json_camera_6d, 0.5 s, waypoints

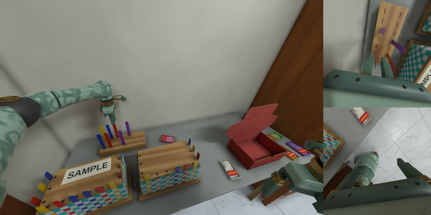R 357 252 296, 0 84 55, 95 16 -25, 110. L -294 81 657, -1 84 55, 25 53 -81, 22. Base. Camera 1410, 0 -84 -55
{"right": {"position": [0.357, 0.252, 0.296], "rotation": [0.299, -0.522, 0.799, 0.954, 0.164, -0.250], "gripper": 0.110}, "left": {"position": [-0.294, 0.081, 0.657], "rotation": [0.967, -0.134, 0.217, 0.255, 0.529, -0.809], "gripper": 0.022}, "base": [0.000, 0.000, 0.000]}

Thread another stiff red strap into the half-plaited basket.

{"right": {"position": [0.357, 0.252, 0.296], "rotation": [0.299, -0.522, 0.799, 0.954, 0.164, -0.250], "gripper": 0.110}, "left": {"position": [-0.294, 0.111, 0.675], "rotation": [0.965, -0.138, 0.224, 0.263, 0.528, -0.808], "gripper": 0.022}, "base": [0.000, 0.000, 0.000]}
